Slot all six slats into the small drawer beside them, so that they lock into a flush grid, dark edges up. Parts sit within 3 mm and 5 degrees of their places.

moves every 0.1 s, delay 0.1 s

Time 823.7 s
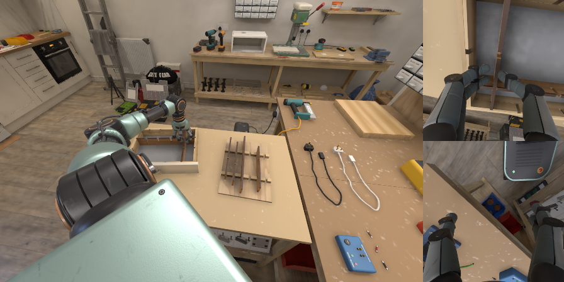C546 R576665209506600495434507575126t500425646i512574647m488574647e519625156 L462655404504600501401504488014t500516645i512486646m488486646e420585336 E549545

L541491484500463499500
L545497483499460499500
L545498483499459499500
L542499484500460500500
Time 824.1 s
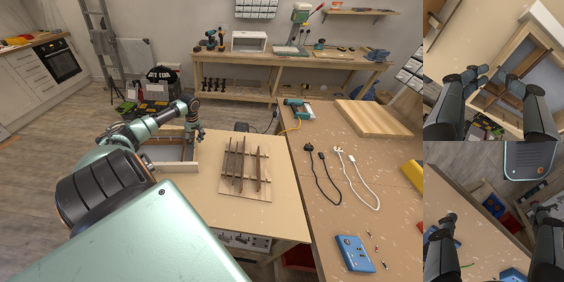C546 R576665209506600495434507575126t500425646i512574647m488574647e518625156 L479651398504600502422505438016t500517645i512484646m488484646e424591336 E549545

L543499483500459500500
L543498483499459499500
L544498482499459499500
L543499482500459500500
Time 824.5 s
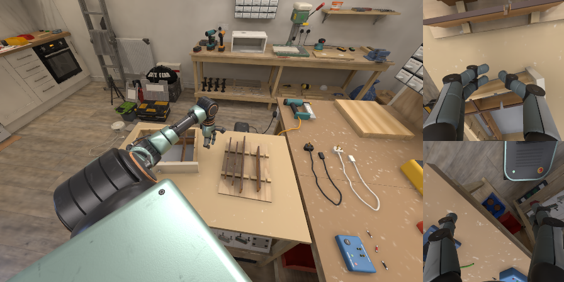C546 R576665209506600495434507575126t500425646i512574647m488574647e518625156 L498651391503600504472504404016t500517645i512484646m488484646e440605333 E549545

L543499483500460500500
L542499484499460499500
L541499484499460499500
L543499483499459499500
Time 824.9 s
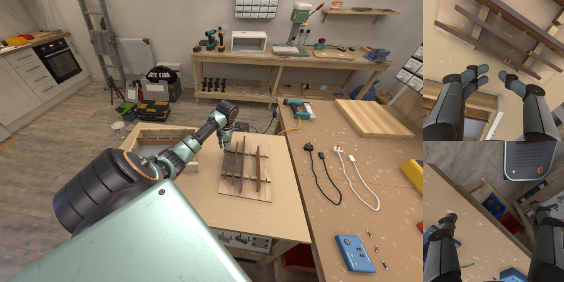C546 R576665209506600495434507575126t500425646i512574647m488574647e518625156 L517651385501600504532503405016t500517645i512484646m488484646e460614329 E549545

L542499483499460500500
L542499483499460500500
L542499484499461499500
L544499483499463499500
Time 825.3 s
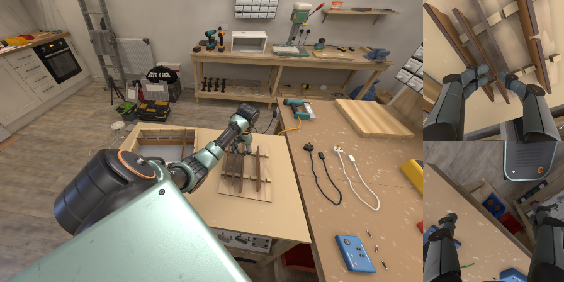C546 R576665209506600495434507575126t500425646i512574647m488574647e518625156 L536651377500600502581501441016t500517645i512484646m488484646e480616323 E549545

L544499483499468500500
L538502485500478500500
L530505488500487499500
L520509491500494499500
